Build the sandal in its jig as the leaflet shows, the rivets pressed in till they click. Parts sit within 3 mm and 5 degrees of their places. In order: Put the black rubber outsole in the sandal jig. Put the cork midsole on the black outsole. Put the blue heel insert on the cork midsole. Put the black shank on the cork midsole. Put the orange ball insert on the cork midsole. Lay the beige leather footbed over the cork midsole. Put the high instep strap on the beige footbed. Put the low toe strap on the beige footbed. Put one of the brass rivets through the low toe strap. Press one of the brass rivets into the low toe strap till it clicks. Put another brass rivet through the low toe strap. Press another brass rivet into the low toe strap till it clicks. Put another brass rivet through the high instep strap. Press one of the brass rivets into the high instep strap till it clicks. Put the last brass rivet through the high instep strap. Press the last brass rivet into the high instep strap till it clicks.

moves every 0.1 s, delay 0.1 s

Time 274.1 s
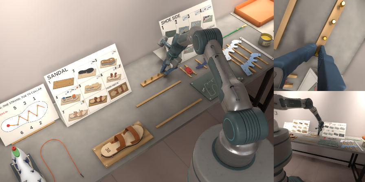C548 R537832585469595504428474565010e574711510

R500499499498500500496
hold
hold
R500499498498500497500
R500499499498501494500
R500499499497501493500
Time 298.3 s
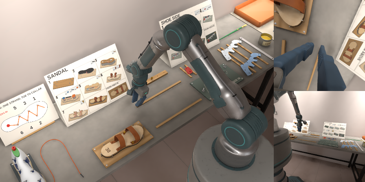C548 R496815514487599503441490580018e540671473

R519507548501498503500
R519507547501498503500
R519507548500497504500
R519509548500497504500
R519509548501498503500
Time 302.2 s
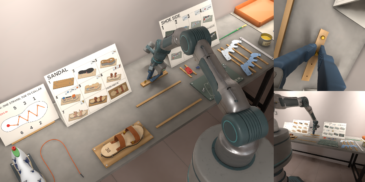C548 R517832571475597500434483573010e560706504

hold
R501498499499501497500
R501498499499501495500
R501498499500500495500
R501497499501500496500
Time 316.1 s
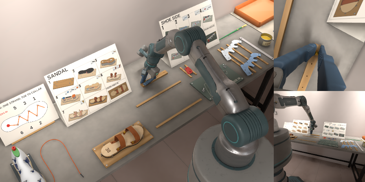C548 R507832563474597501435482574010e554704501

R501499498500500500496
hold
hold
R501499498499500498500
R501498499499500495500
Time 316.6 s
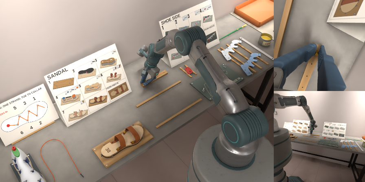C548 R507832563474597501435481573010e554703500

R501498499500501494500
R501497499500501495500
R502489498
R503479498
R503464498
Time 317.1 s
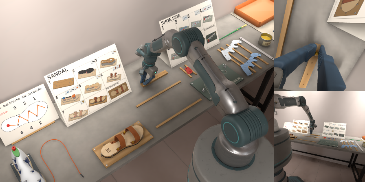C548 R507831563482598500434488574010e552703499

R501454496
R496451485500500499500
R492457472500501498500
R489470459500502498500
R487484450499502498500
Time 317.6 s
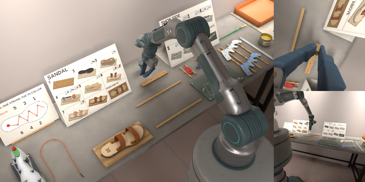C548 R505809557482598502435487575010e553684491

R486492447499502498500
R485495447499502497500
R485495447499502497500
R486495447499502498500
R486495447499502498500
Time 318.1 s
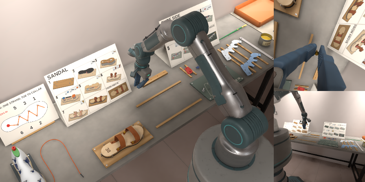C548 R497804529487599502438490578010e546670477

R486495447499502498500
R486495447499502497500
R486495447499502497500
R485495447499502498500
R484495448499502498500
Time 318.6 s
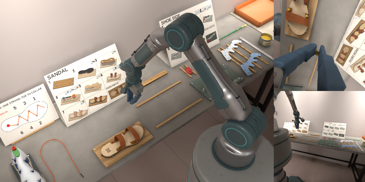C548 R488803501492600502441494580010e539663461

R481495449499502498500
R477495451499502498500
R473495453499502497500
R471497456499502497500
R472505461499502498500
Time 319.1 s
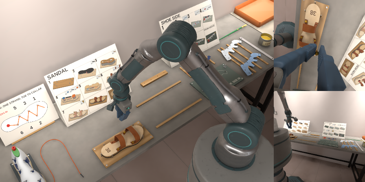C548 R476800474496600501444497583010e531661446

R475515466499502499500
R483525477499501499500
R491531487
R497534494
R500532498
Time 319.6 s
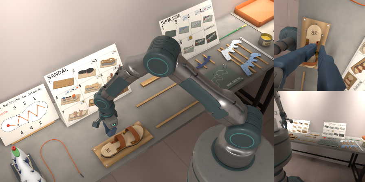C548 R464811459500600500446500584010e519670439

R501526499
R501520500
R501510500
hold
R502498499
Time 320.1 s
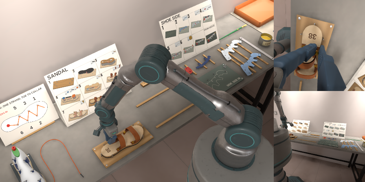C548 R464824458499600500446500584010e513679441

hold
hold
hold
hold
R502503500
R502508500501501501500
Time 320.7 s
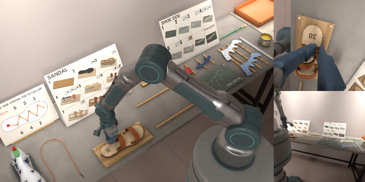C548 R464824458499600500446499584010e513679441

R502508500
R502505499
R502503500
R501503500
R501502500
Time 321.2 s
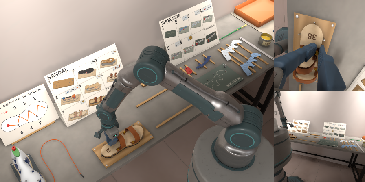C548 R464828458499600501447498585010e512682441

R502502500
R502501500
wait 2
R502499499500500500510
R502499499500500500504
hold
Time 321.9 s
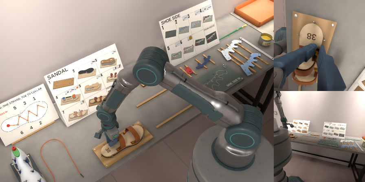C548 R464830459499600501447498585010e511683442

hold
hold
hold
R501497500
R501491500
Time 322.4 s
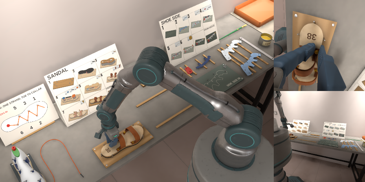C548 R465830459499600501447498585014e511683442

R501485499501500501500
R503488496502500501500
R505495492503500502500
R505501493
R502503496
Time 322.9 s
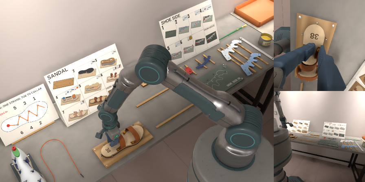C548 R466826457497600504447495584014e513679440

R501505499
R501505500
R501503500
R502504500
R502507500
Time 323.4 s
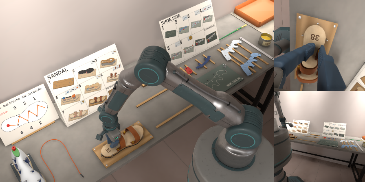C548 R466828456496600504447494584014e512680439

R502509500
R502509500
R502509500500500500500
hold
hold
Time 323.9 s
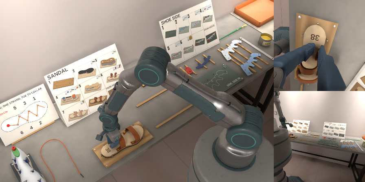C548 R466828456496600505447494584014e512681439

R502505500
R502502500
R502501500
hold
hold
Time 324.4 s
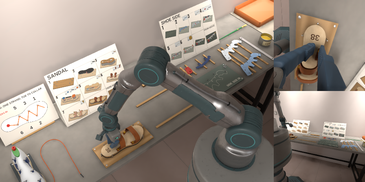C548 R466828456497600505447494584014e512680439

R501489499
R500476499
R500460499
R503450499
R510448499
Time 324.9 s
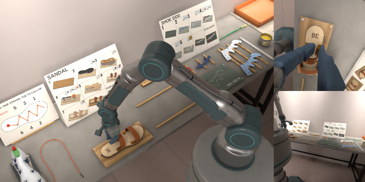C548 R465816456496600505447494584014e516673438

R519453499500500499540
R533464499500500499540
R544474498500500500540
R548481498500500500540
R545484498500500499524
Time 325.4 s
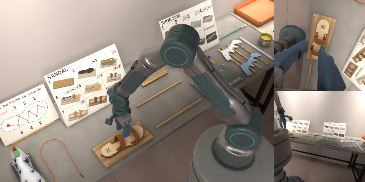C548 R481796456496600505447494584049e533654435

R534488498
R523491499
R512495499
hold
hold
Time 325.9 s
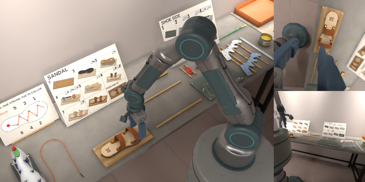C548 R494792455496600505447494584059e543646433

hold
hold
hold
hold
hold
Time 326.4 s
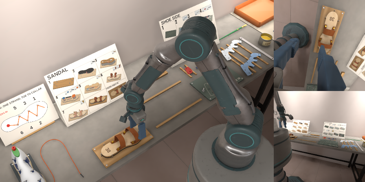C548 R494792455497600505447494584059e543647433

hold
hold
hold
hold
hold
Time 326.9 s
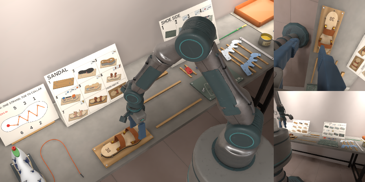C548 R494792455497600505447494584059e543647433

done
